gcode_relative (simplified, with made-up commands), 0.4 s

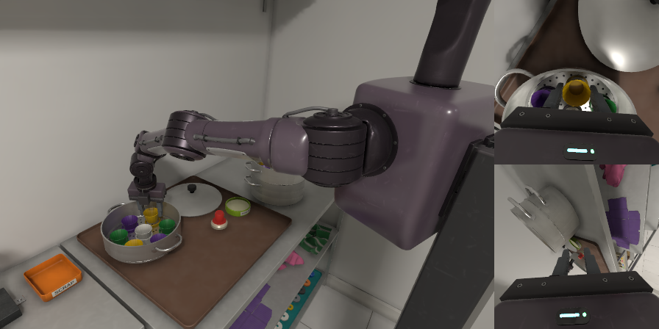R 359 -280 151, 62 58 -53, -71 12 -70, 28. L 651 368 55, 14 -9 -99, -56 -83 0, 50. Base. Camera -195 572 676, 73 -51 -45, -55 -83 6

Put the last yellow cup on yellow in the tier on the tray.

T2 G91 G1 X1.4 Y-2.0 Z-12.1 A0.0 B0.0 C0.0 S46.8
